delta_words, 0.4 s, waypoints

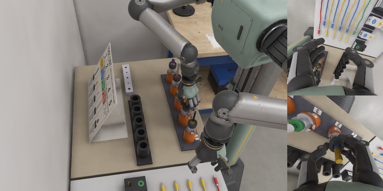R 208 952 797, 6 100 -4, 70 -7 -71, 35, tips 0 -23 144, 23 16 144, 0 29 147, -23 17 144. L 211 815 415, 0 100 0, -93 1 -36, 56, tips 0 38 145, 23 -36 146, 0 -36 147, -23 -36 146. Base. Camera 1951, 1 74 67, 100 -1 0

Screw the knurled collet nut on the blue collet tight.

R up 1 cw 2 close 13t500502500i500500500m500498500r500500500 L right 0 close 1t500500500i500499500m500500500r500500500 B500500500
